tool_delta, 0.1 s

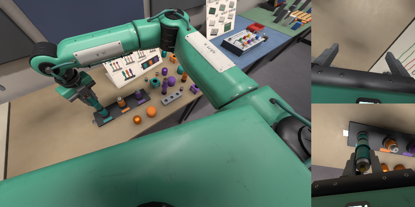R -290 396 251, 1 100 0, 58 -1 82, 29. L -555 269 173, 0 100 -1, -58 -1 -82, 110. Base. Camera 568, 0 86 51, 100 0 0

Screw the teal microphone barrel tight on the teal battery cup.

R501501515498501521490 L499500501500500500500 B500500500
